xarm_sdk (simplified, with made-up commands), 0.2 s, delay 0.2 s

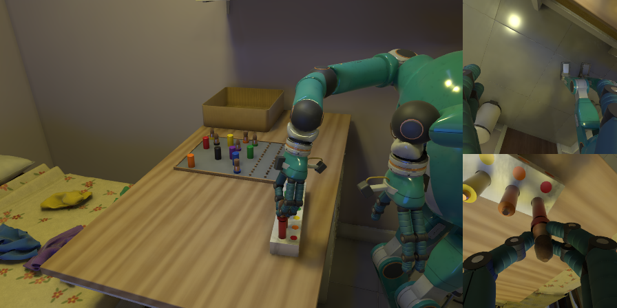R 549 183 906, 24 10 -97, -20 98 5, 10, tips 0 -13 144, 12 15 146, -12 12 146. L 375 378 956, 0 0 -100, 0 -100 0, 126, tips 0 75 145, 12 -74 147, -12 -74 147. Camera 706 899 1411, -5 -90 -44, -100 8 -4
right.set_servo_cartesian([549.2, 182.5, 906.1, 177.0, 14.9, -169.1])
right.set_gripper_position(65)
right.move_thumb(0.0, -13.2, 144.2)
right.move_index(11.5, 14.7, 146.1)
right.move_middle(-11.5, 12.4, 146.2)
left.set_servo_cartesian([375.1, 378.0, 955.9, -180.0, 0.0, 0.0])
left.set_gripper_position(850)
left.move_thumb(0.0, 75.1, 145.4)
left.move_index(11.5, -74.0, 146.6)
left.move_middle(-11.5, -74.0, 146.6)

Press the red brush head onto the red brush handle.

right.set_servo_cartesian([549.1, 181.8, 883.7, 177.1, 14.7, -169.1])
right.set_gripper_position(0)
right.move_thumb(0.0, 19.1, 125.0)
right.move_index(11.5, -14.3, 131.0)
right.move_middle(-11.5, -14.8, 132.0)
left.set_servo_cartesian([375.3, 378.4, 955.2, -180.0, 0.0, 0.0])
